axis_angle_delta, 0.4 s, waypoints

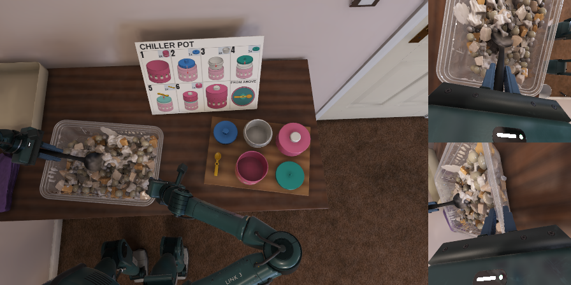R 396 -163 948, 41 50 -77, -11 -81 -58, 16. L 500 156 995, -11 -45 -89, -99 14 5, 19. Base. Camera 263 -361 1904, 26 -1 -97, -6 -100 0

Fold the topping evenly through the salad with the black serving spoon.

right position: 0.0 0.0 0.1; rotation: -0.63 -0.52 0.57 0.5; gripper: 0.0
left position: 0.0 0.2 -0.8; rotation: -0.99 0.10 -0.03 20.3; gripper: 0.9
base: 0.0 0.0 0.0
